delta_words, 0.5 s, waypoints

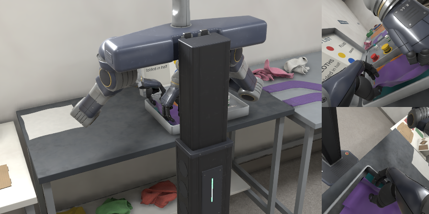R 35 869 1630, 22 97 13, -83 26 -49, 28, tips 15 26 125, 24 68 125, 6 68 125, -10 40 66, -21 39 60. L -43 857 1769, 22 97 13, -84 26 -49, 25, tips 15 -27 124, 24 -67 125, 6 -67 125, -10 -40 66, -22 -39 60. Base. Camera 924, -2 45 89, 100 3 0

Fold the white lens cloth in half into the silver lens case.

R left 4 up 43 near 3 tipnear 2 cw 5 tipleft 4 open 1t500500500i500501500m500501500r500500500l500500500 L left 23 up 36 near 11 tipnear 1 cw 4 tipleft 2 open 1t500500500i500499500m500499500r500500499l500500500 B500500500
